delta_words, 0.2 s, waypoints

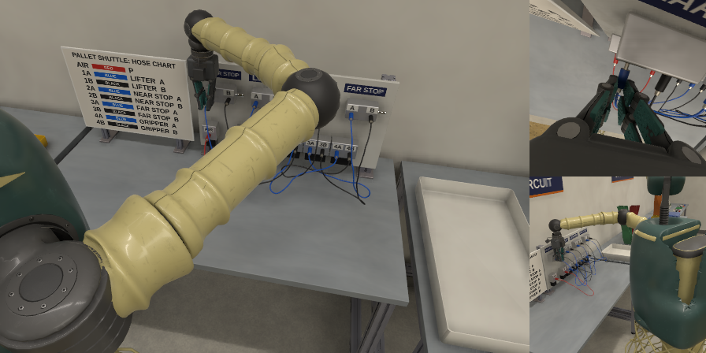R -164 605 1057, 0 100 0, 98 0 -18, 12. Base. Camera 1665, 2 65 76, 100 -3 0

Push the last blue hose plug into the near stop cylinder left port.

R right 1 away 5 tipaway 0 close 12 B500500500
